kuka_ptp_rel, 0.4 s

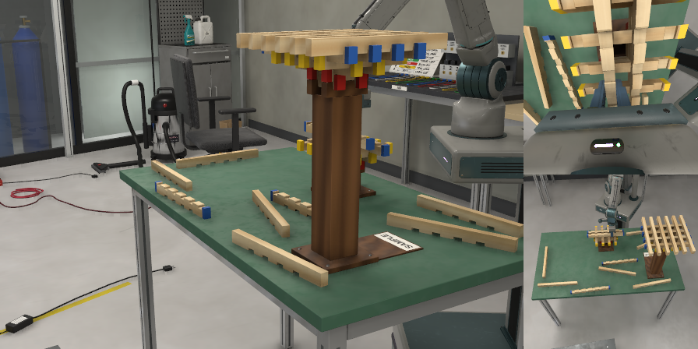R joints -49 24 -25 118 15 42 70, 442 204 953, 0 1 -100, -83 -55 0, 17. Torso joints 529. Base. Camera 537 1863 1293, 8 -96 -26, -100 -8 -1

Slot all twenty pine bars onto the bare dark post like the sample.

PTP_REL {A1 0.48, A2 1.16, A3 0.42, A4 0.68, A5 0.86, A6 -1.87, A7 -0.32}
GRIP(0.3)
